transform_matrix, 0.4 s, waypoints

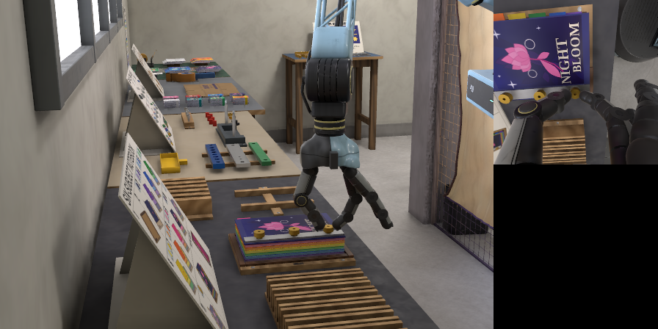R 534 369 87, 0 1 -100, -99 -12 0, 13, tips 0 -20 175, 30 108 169, 0 17 177, -30 109 169. Camera 561 1594 526, 11 -96 -26, -99 -10 -2
matrix: 0.123 -0.992 -0.004 0.534 -0.992 -0.123 0.006 0.369 -0.006 0.004 -1.000 0.087; gripper: 0.013; thumb: 0.000 -0.020 0.175; index: 0.030 0.108 0.169; middle: 0.000 0.017 0.177; ring: -0.030 0.109 0.169

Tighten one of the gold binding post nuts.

matrix: -0.429 -0.903 -0.009 0.533 -0.903 0.429 0.002 0.369 0.002 0.009 -1.000 0.085; gripper: 0.000; thumb: 0.000 -0.015 0.174; index: 0.030 0.115 0.164; middle: 0.000 0.012 0.176; ring: -0.030 0.117 0.163
